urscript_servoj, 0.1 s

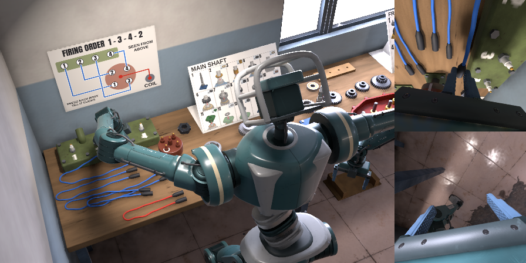R joints 48 101 -114 125 -135 35 -90, 137 -431 695, 0 0 -100, -70 -71 0, 110. L joints 98 50 -125 65 -50 59 -96, 558 363 845, 10 -34 -94, 99 -7 13, 16. Torso joints 360. Base. Camera -785 543 2211, 67 -24 -70, -37 -93 -3
servoj([0.8418, 1.7609, -1.9948, 2.1730, -2.3498, 0.6183, -1.5703]) # right
rq_move(0) # right
servoj([1.7144, 0.8801, -2.1885, 1.1315, -0.8712, 1.0316, -1.6829]) # left
rq_move(218) # left
set_torso([0.360])
set_base([0.000, 0.000, 0.0000])

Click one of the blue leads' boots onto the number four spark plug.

servoj([0.8421, 1.7618, -1.9941, 2.1729, -2.3472, 0.6181, -1.5731]) # right
servoj([1.8416, 0.8681, -2.1681, 1.2897, -1.1992, 1.1059, -1.4226]) # left
rq_move(254) # left
set_base([0.000, 0.000, 0.0001])
